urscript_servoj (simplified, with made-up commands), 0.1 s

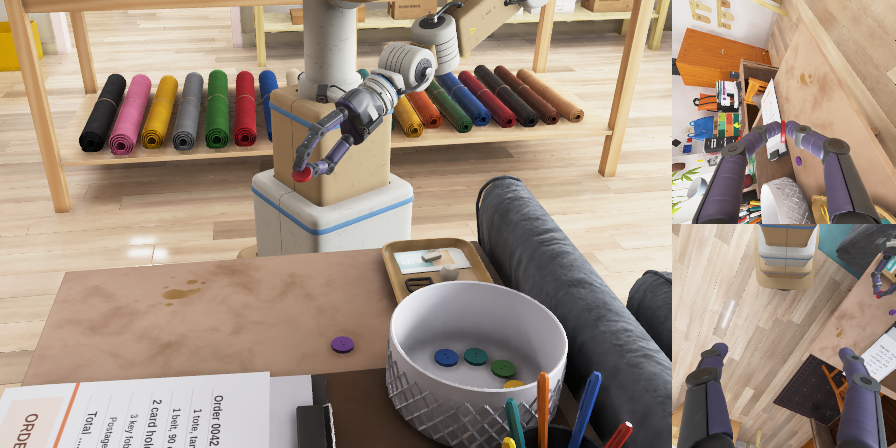R joints 127 -13 -99 73 -84 39 84, 347 2 423, 0 0 -100, 0 100 0, 126, tips 0 -74 146, 0 74 147. L joints -53 -1 -3 126 10 -7 13, 265 306 146, 90 12 -42, -38 -29 -88, 1, tips 0 8 146, 0 -10 147. Torso joints 588. Camera 727 1023 538, -51 -70 -49, -81 59 0
right: servoj([2.2096, -0.2264, -1.7353, 1.2664, -1.4720, 0.6795, 1.4734])
right: rq_move(0)
right: set_thumb([0.000, -0.074, 0.146])
right: set_index([0.000, 0.074, 0.147])
left: servoj([-0.9206, -0.0109, -0.0554, 2.1922, 0.1679, -0.1262, 0.2345])
left: rq_move(252)
left: set_thumb([0.000, 0.008, 0.146])
left: set_index([0.000, -0.010, 0.147])
set_torso([0.588])

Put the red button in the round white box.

right: servoj([2.1844, -0.2209, -1.7321, 1.2878, -1.4598, 0.6533, 1.4953])
left: servoj([-0.9075, -0.0068, -0.0605, 2.1531, 0.1743, -0.1026, 0.2398])
left: rq_move(255)
left: set_thumb([0.000, 0.004, 0.144])
left: set_index([0.000, -0.003, 0.145])
set_torso([0.611])
